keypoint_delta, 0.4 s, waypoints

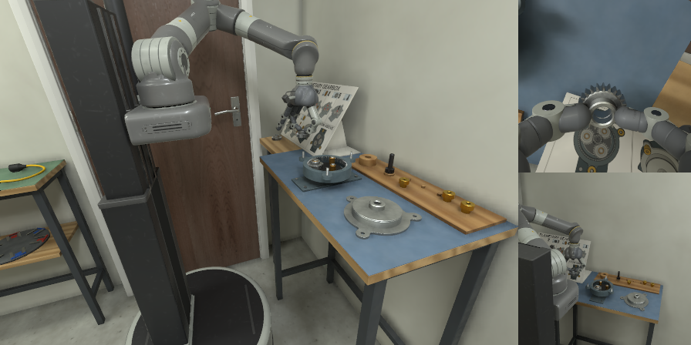R 151 266 951, -2 100 4, -58 -4 81, 21, tips 0 -25 158, 30 108 170, 0 19 160, -30 95 176. Camera 372, -3 41 91, 100 7 0

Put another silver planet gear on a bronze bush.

R559500353490499508512501489t500517491i500500499m500474485r500500500
